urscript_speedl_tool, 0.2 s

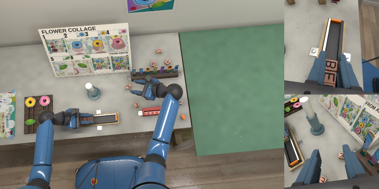R -31 1223 344, -76 59 27, 34 0 94, 44. L -261 1331 204, 76 64 8, 10 1 -99, 25. Base. Camera 1383, 0 97 24, 100 0 0

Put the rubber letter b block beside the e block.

speedl(in_tool([0.000, 0.000, 0.000, 0.00, 0.00, 0.00]), a=5) # right
rq_move(136) # right
speedl(in_tool([0.002, -0.002, -0.001, 0.00, -0.02, 0.00]), a=5) # left
rq_move(158) # left
set_base([0.000, 0.000, 0.00])
